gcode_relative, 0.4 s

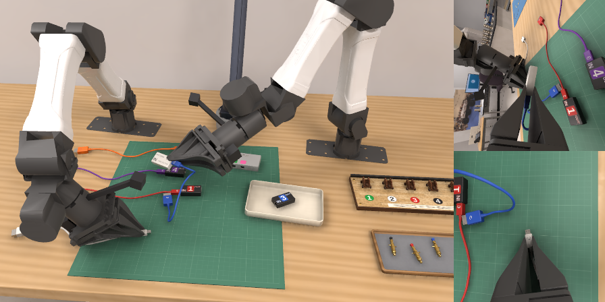R 427 -113 14, -16 47 -87, 94 34 0, 10. L 292 -77 96, 59 -70 -41, -38 21 -90, 11. Camera 921 162 610, -79 -16 -60, -19 98 0

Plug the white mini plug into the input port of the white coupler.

T1 G91 G1 X0.6 Y-1.3 Z1.0 A-0.5 B-0.2 C0.4 S0.0
T2 G91 G1 X0.0 Y-0.3 Z0.2 A0.0 B0.0 C0.0 S1.2
